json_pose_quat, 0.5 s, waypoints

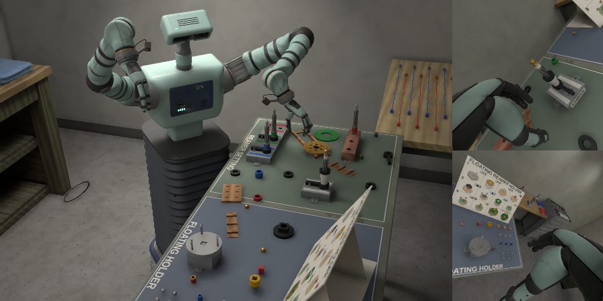R 580 -332 1365, 0 0 -100, 100 0 0, 81, tips 13 -10 103, 18 89 104, 3 90 105. L 505 245 1093, 0 0 -100, -82 -58 0, 47, tips 13 -10 105, 20 -69 106, 5 -69 106. Base. Camera 1911 -677 1952, -80 36 -49, 43 90 -3
{"right": {"position": [0.580, -0.332, 1.365], "rotation": [0.001, -0.708, -0.706, 0.001], "gripper": 0.081, "thumb": [0.013, -0.010, 0.103], "index": [0.018, 0.089, 0.104], "middle": [0.003, 0.090, 0.105]}, "left": {"position": [0.505, 0.245, 1.093], "rotation": [0.001, 0.888, -0.460, -0.002], "gripper": 0.047, "thumb": [0.013, -0.010, 0.105], "index": [0.020, -0.069, 0.106], "middle": [0.005, -0.069, 0.106]}, "base": [0.000, 0.000, 0.000]}

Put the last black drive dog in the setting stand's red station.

{"right": {"position": [0.579, -0.330, 1.366]}, "left": {"position": [0.526, 0.431, 1.038], "rotation": [0.001, 0.950, -0.313, -0.001], "gripper": 0.052, "thumb": [0.012, -0.007, 0.105], "index": [0.020, -0.071, 0.106], "middle": [0.005, -0.071, 0.106]}}
